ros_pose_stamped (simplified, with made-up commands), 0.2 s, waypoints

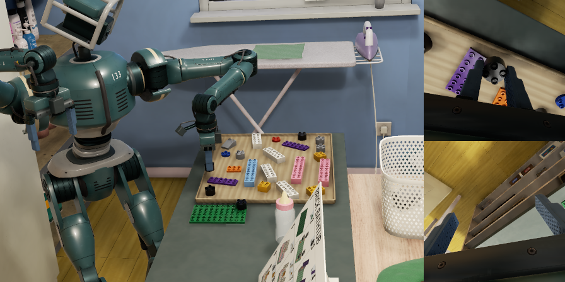R 433 -250 326, 1 0 -100, -35 94 -1, 110. L 328 257 53, 0 0 -100, -87 49 0, 30. Base. Camera 1961 -648 945, -80 45 -40, 52 85 -7
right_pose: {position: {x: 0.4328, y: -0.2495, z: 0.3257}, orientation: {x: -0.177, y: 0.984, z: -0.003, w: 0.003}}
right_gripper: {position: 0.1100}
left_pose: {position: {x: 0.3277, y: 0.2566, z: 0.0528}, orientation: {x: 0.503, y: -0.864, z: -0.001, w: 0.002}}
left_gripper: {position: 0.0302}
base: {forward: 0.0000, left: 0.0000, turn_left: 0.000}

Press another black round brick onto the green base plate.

right_pose: {position: {x: 0.4332, y: -0.2497, z: 0.3255}, orientation: {x: -0.174, y: 0.985, z: -0.002, w: 0.004}}
left_pose: {position: {x: 0.4115, y: 0.1838, z: 0.0613}, orientation: {x: 0.583, y: -0.812, z: 0.001, w: 0.002}}
left_gripper: {position: 0.0190}
base: {forward: -0.0001, left: 0.0000, turn_left: 0.000}
